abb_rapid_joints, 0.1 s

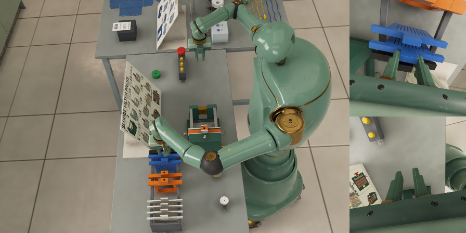R joints 50 72 -35 128 135 -134 9, 359 -344 239, -1 -1 -100, -100 0 1, 20. L joints 90 25 -96 76 115 -96 -10, 558 144 146, 1 0 -100, 100 -1 1, 31. Torso joints 340. Base. Camera 423 969 1584, 5 -58 -81, -100 2 -7
T_ROB_R: MoveAbsJ [50.0,72.4,-35.4,128.4,135.2,-133.9,8.8], vmax, fine, tool0;
T_ROB_R: g_MoveTo 20.4;
T_ROB_L: MoveAbsJ [90.5,25.2,-95.8,75.9,115.2,-95.7,-10.3], vmax, fine, tool0;
T_ROB_L: g_MoveTo 31.3;
Set_torso [340.0];
Set_base [0.0,0.0,0.0];

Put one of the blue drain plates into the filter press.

T_ROB_R: MoveAbsJ [49.9,72.5,-35.4,128.4,135.1,-133.8,8.7], vmax, fine, tool0;
T_ROB_L: MoveAbsJ [95.9,26.2,-95.1,78.1,121.5,-101.2,-7.3], vmax, fine, tool0;
T_ROB_L: g_MoveTo 0.5;
Set_base [-0.1,0.0,0.0];
